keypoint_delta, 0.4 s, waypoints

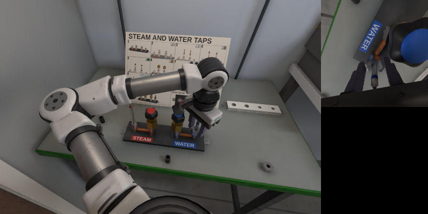R 124 445 326, 0 100 0, -58 0 82, 38. Base. Head 8 46. Camera 515, 0 72 70, 100 0 0

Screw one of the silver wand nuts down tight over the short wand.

R500500500522499530477499468 B500500500
